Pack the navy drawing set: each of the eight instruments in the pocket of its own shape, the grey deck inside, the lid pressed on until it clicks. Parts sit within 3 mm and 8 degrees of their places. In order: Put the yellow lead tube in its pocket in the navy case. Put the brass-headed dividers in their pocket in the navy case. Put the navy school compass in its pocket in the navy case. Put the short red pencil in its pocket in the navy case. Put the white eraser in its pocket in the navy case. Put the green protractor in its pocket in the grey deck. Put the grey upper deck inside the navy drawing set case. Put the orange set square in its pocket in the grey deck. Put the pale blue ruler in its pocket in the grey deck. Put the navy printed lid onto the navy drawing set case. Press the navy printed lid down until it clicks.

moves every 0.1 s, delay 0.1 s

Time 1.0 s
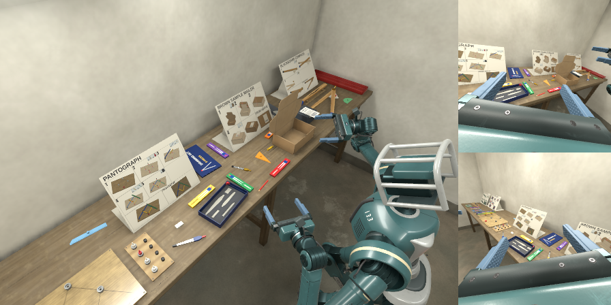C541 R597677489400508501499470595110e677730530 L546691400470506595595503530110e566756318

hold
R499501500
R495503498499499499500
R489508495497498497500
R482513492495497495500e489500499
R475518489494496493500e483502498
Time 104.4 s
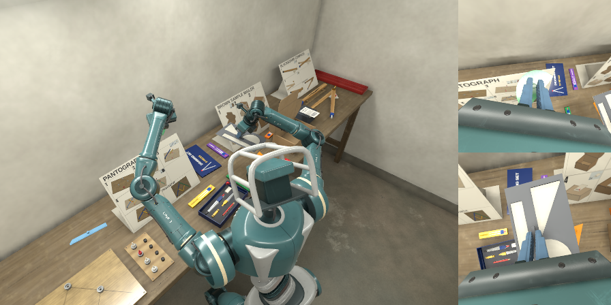C541 R514713518466590525559500581006e598696494 L425676494473579555589500545009e431673402

R494504467500480500500
R494503466500480499500
R495505467500481500500
R495508467499481500500
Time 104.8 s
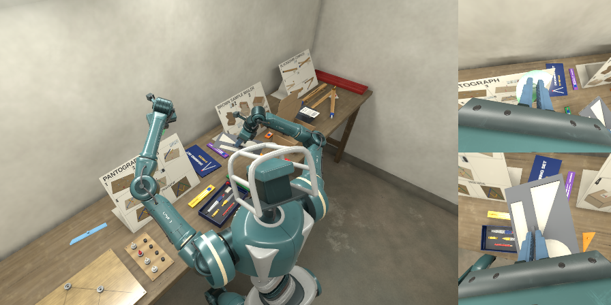C541 R511715504460591514533499595006e599698494 L425676494473579555589500545009e431673402

R496512469499481500500
R496515470500481500500
R496517475500481500500
R497517478500481500500
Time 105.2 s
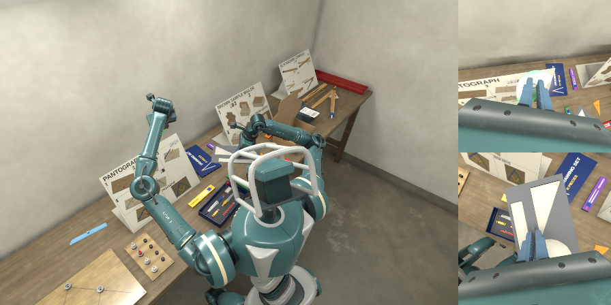C541 R509720490458591502505500600006e600701494 L425676494473579555589500545009e431673402

R498518480500481500500
R498520480500481500500
R498522481500481500500
R498524481500481500500
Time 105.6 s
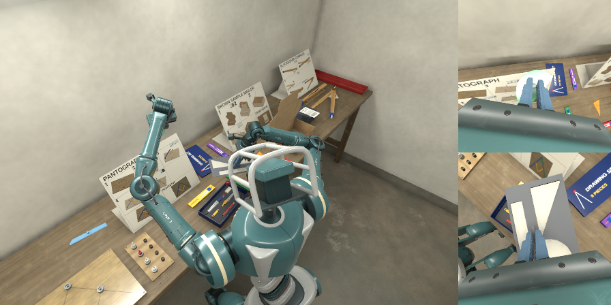C541 R508729482459591490476500597006e599706494 L425676494473579555589500545009e431673402

R498526482500481500500
R498527482500481500500
R499528482500481500500
R499528482500481500500
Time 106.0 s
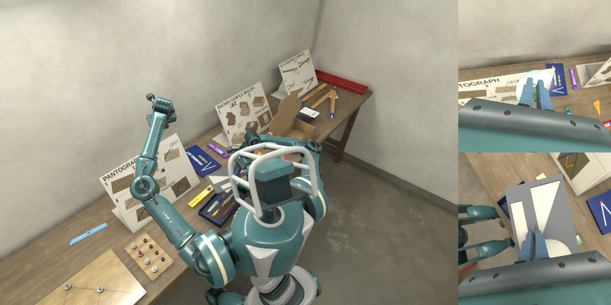C541 R507740474464591478449500586006e598712495 L425676494473579555589500545009e431673402

R499528483500481500500
R499528483500481500500
R499526485501482500500
R500523487501483500500
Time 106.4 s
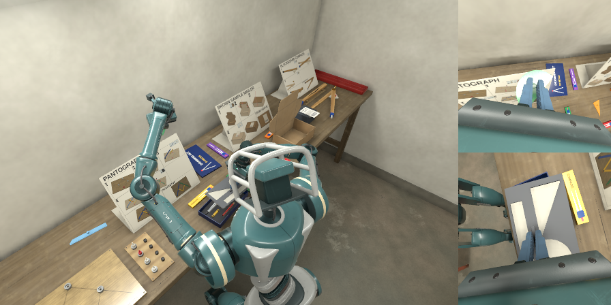C541 R507752466471591469427500568006e595718495 L425676494473579555589500545009e431673402

R500522490500489500500
R499521494500496500500
R500513498
R500504499500500500500
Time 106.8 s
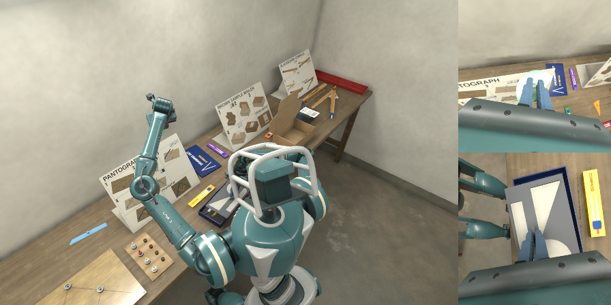C541 R507762462476591465418500557006e592723494 L425676494473579555589500545009e431673402

hold
R500499500
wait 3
R492500497500500499500
R485501493500501497500
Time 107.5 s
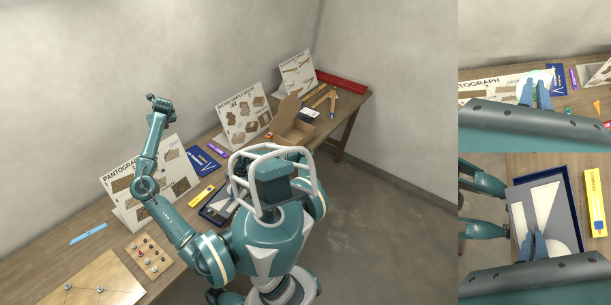C541 R507762462476591465418500558006e592724494 L425676494473579555589500545009e431673402

R483501491500501497500
R486502493500501498500
R492506496
R497509499
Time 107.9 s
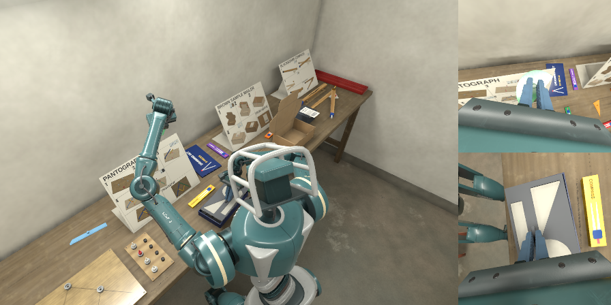C541 R501762460479591465419503558006e583724495 L425676494473579555589500545009e431673402

R499507498
R498503497
R498500498499500500500
R499500500498500500500
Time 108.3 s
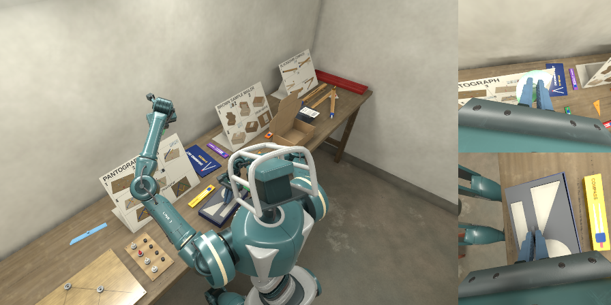C541 R499765458479591465419504559006e582726495 L425676494473579555589500545009e431673402

R498500502498500500500
R498500503
R498501502501500502500
R500503500502500503500
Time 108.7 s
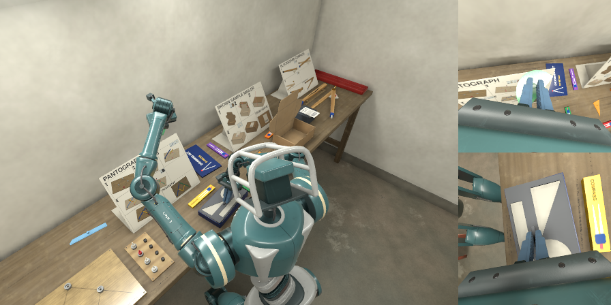C541 R498765459479591463419505559006e582726495 L425676494473579555589500545009e431673402

R501506500502500503500
R501508500
R501508500
R501507500
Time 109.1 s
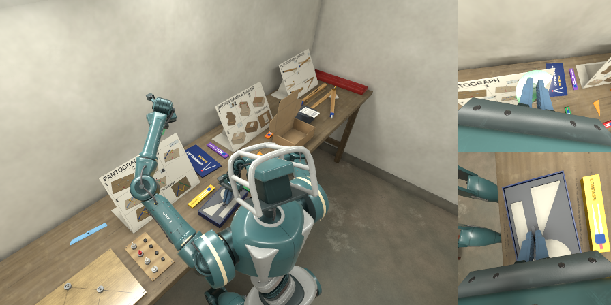C541 R498768459476591465419501559006e584727494 L425676494473579555589500545009e431673402

hold
hold
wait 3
R500500500500500500510
R500500500500500500508
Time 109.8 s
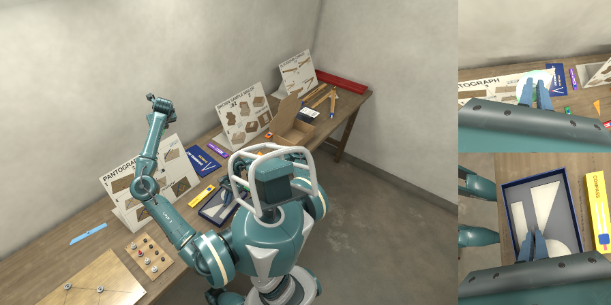C541 R499769459476591465419501559006e584728494 L425676494473579555589500545009e431673402

hold
hold
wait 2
R500487500 L507511498500502500500
R501475503500501501512 L515523497500504500500
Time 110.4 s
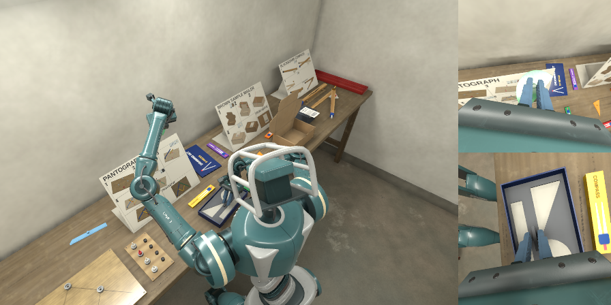C541 R499769459476591465419501559014e584728494 L425676494473579555589500545009e431673402

R507474512500506501500e514483503 L520534495500505500500
R513479523498511501500e525487500 L525540495501506500500
R518485532497515502500e533493496 L529543494501507500500
R520491538497517502500e539493494 L530543493500507500500
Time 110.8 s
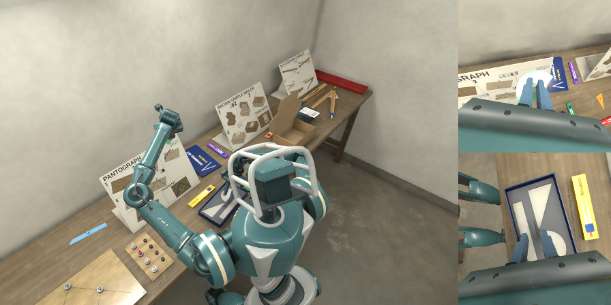C541 R502759464472590467424500565026e589723495 L434689493476579557592500539009e424680399

R522494540498518503500 L533539493500507500500
R522493541498518503500 L537535492500508499500
R522495541498517503500 L542528490500508499500
R522496540498517503500 L545521489500507500500
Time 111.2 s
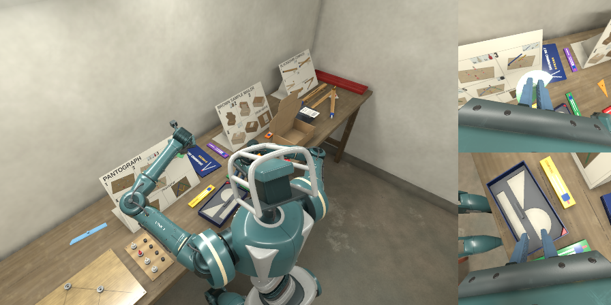C541 R511756481460588473444500583026e606720491 L448706490482578560596500528009e420689397

R522497539499518503500 L549514490500507500500
R521498538499518503500 L549512489500507500500
R520499539499518503500 L546518489501507500500
R521500540499518503500 L542527491501508500500
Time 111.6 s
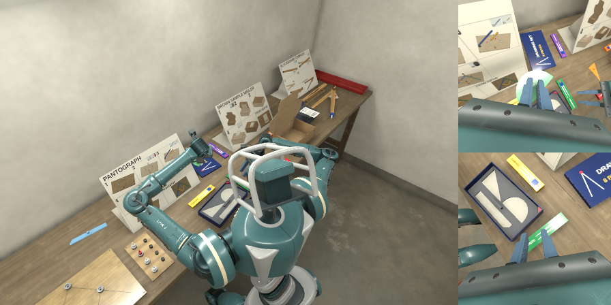C541 R520755497450585483467500595026e618718486 L468713485489578562598500518009e422691401

R522500540499518504500 L536535492500508499500
R521500539500518504500 L532540493500508499500
R521501539500517503500 L528544494500508500500e502520508
R522502539500517503500 L525545494501508500500e503520507
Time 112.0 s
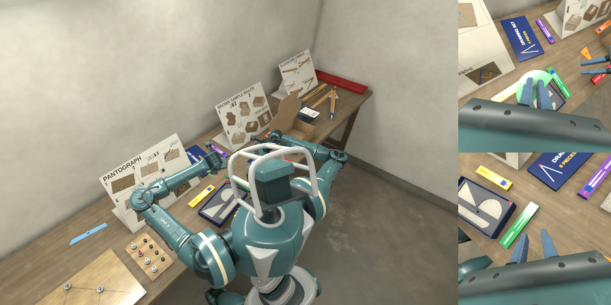C541 R529754514443582496494500600026e626716481 L485727481496577564600499507009e425697406

R523503542501518503500 L523546494501507500500
R524504543501518503500 L522546494500507500500
R524505543501518504500 L521545495500507499500
R523505541501518504500 L520543496501507499500
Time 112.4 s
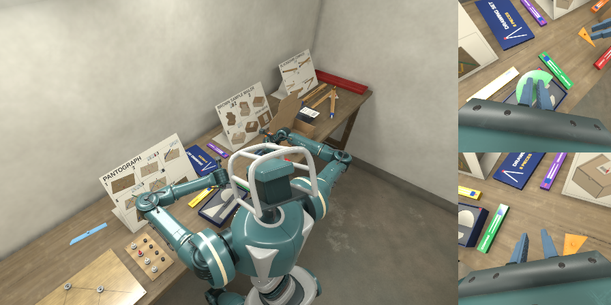C541 R538755530440580510516500599026e629715478 L494745479502576565600500497009e427707409

R522506537501518503500 L514535497
R519507532501516503500 L507525498500502500500
R514510523501511502500 L502513499
R508513513
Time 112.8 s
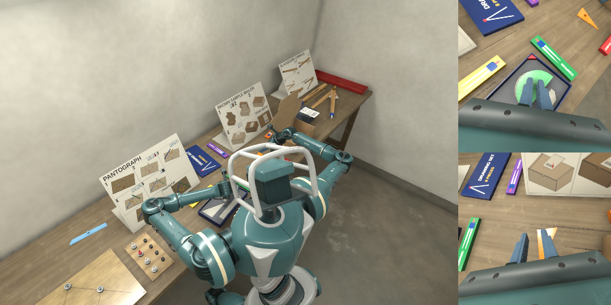C541 R549758548441576528544501590026e630715477 L501762478507576565599499489009e429717410

R503510505
hold
hold
hold
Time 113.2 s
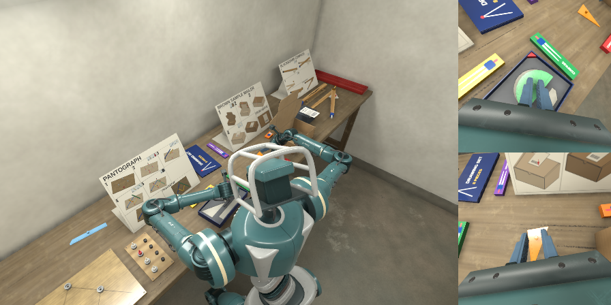C541 R551762552442575531547500588026e630716477 L501763477508576565599499489009e429717410

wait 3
L497504502500499501500
L494508505501498501500
hold
L498502501500499500500
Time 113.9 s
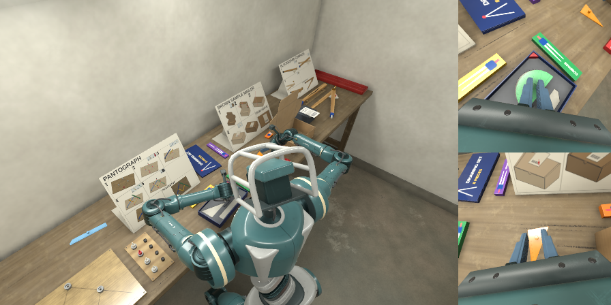C541 R551762552442575531547500588026e630716477 L500764478506576565599500490009e429718410

hold
hold
hold
L500503500e501498501
L500506500500499500500
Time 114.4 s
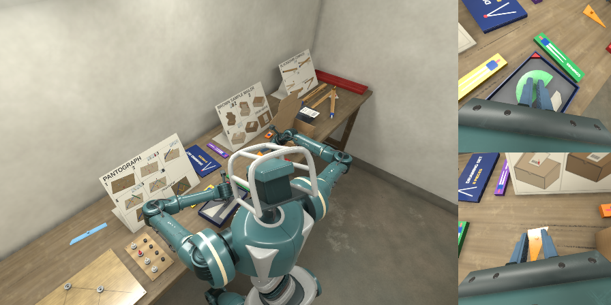C541 R551762552442575531547500588026e630716477 L499766479506576565600500491009e429719410

hold
L500502499
hold
hold
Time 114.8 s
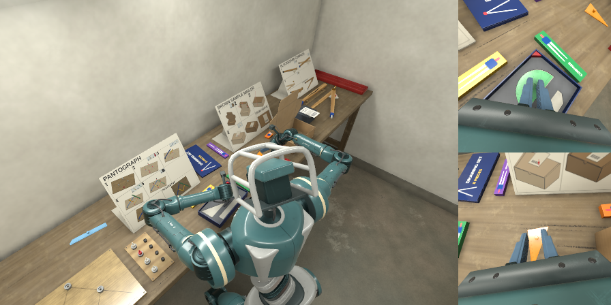C541 R551762552442575531547500588026e630716477 L499767479505576565600500492009e429719410

hold
L500500500500500500505
hold
hold
hold
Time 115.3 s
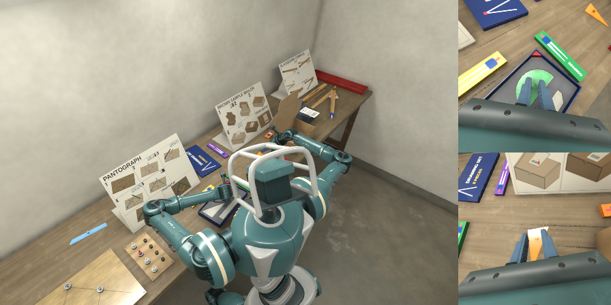C541 R551762552442575531547500588026e630716477 L499767479505576565600500492014e429719410

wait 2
R500496500 L498487500
R500493500 L494473498500500500512
R500497500 L480467493500498500500
R500504500 L466468488500496500500
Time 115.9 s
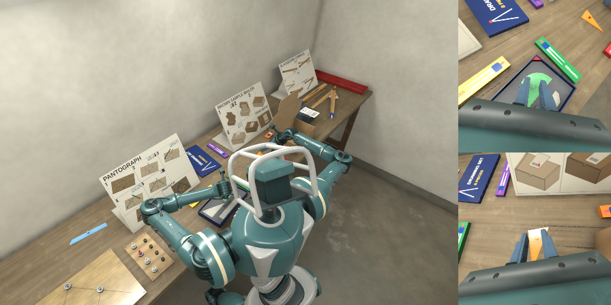C541 R551760552442575531547500588026e630716477 L497760478505576565600500492024e428716410

R500506500 L458469486500495500500e475478469
L456471485500495500500e475480465
Re500499500 L456472485500494500500e477483462
L455473484500494500500e481484461
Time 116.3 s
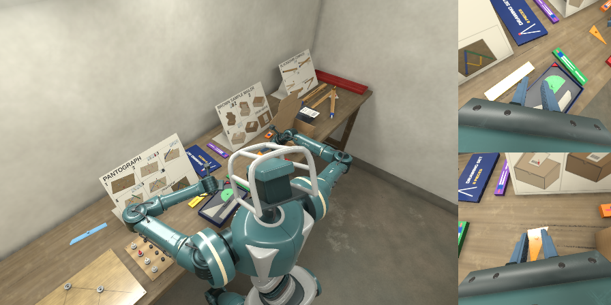C541 R551762552442575531547500588026e630716477 L479746472500575566600500500026e417707397

L455473485499495500500
L455473485499495500500
L454476484500495500500
L453478483500495500500
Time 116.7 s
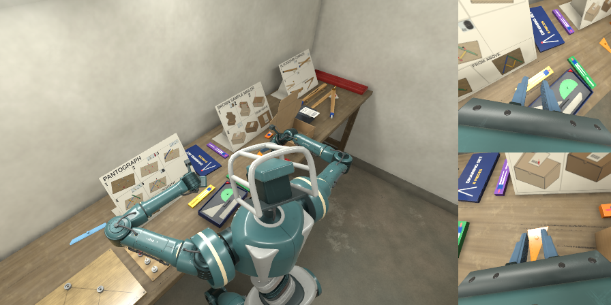C541 R551762552442575531547500588026e630716477 L460735465495576565600500508026e409702379

L452480483500494500500
L452482484500494501500
L451484483500495501500e498497461
L450486483500495500500e500498463
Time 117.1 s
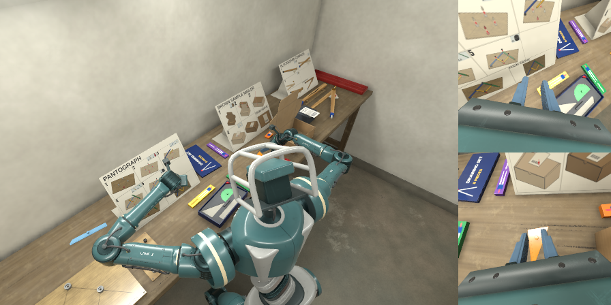C541 R551762552442575531547500588026e630716477 L441727459490575565599500515026e406701361

L449488482500494500500e502501468
L449490482500494500500e503502471
L449492482500494500500
L448493482500494500500
